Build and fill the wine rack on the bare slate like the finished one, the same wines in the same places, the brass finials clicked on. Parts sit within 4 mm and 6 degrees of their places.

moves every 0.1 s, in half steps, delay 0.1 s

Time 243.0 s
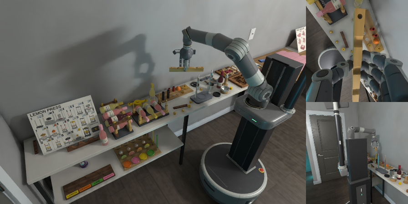C538 R561682593501599513501487599014t500480675i530518677m500518678r470518678e616607502

R417522437499480502500
R419524440499480502500
R417522437500480500500
R415522437500480500500e471532484
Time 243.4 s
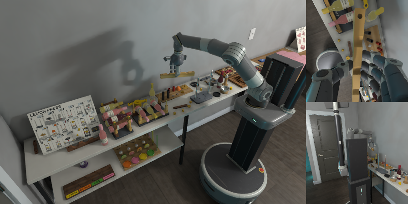C538 R543687579499599514486487598014t500480675i530518677m500518678r470518678e611611498

R417522439499480502500e471534486
R419522440499480502500
R419520438499482502500
R417522437499482502500
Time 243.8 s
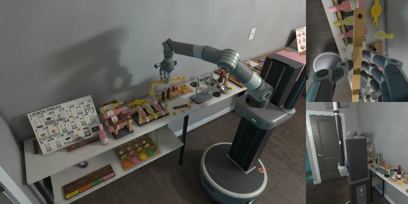C538 R524693565498599513471487595014t500480675i530518677m500518678r470518678e605619496

R417524439499480502500
R419528440499480502500
R424536444499482502500
R436556452499486502500
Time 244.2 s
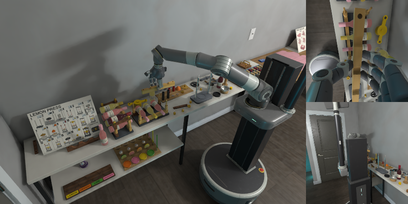C538 R504700550495599512456487589014t500480675i530518677m500518678r470518678e595631497

R449576462499488502500
R471584480e476546490
R487578494499496502500
R496558499
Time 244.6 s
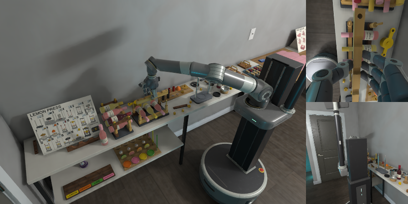C538 R496717544495599512451487586014t500480675i530518677m500518678r470518678e590641496

R500538500
R501520503
hold
hold
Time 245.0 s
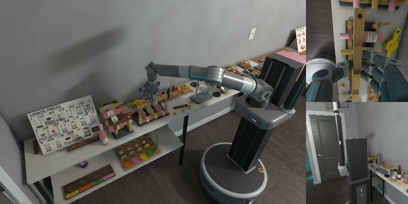C538 R496723544494599512451487586014t500480675i530518677m500518678r470518678e589643496

hold
hold
hold
R505502491
R510504482
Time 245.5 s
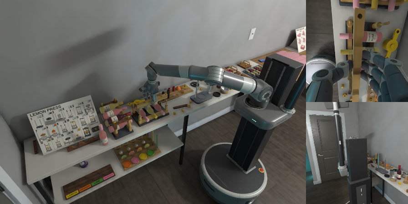C538 R496723545494599512451487586014t500480675i530518677m500518678r470518678e589643496

R511504480501500498500
R508504488
R506506496
R503508499
